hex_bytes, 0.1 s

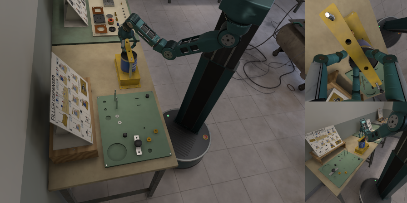R -41 978 1152, 7 100 0, 68 -4 -73, 52, tips 0 -34 152, 31 18 153, -28 16 152. Base. Camera 1974, 11 80 59, 99 -13 0

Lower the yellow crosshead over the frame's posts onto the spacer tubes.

8008008008008008008FE800800800800800800800800800800800800
